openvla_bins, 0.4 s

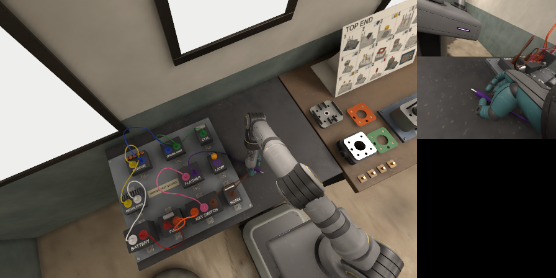R 194 122 899, 38 50 78, -50 82 -28, 10, tips 14 24 90, 15 55 92, 5 37 62. Base. Camera 901, -6 -36 -93

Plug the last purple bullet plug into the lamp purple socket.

128 129 131 128 128 128 28 128 129 128 128 126 128 128 128 128 128 128 128
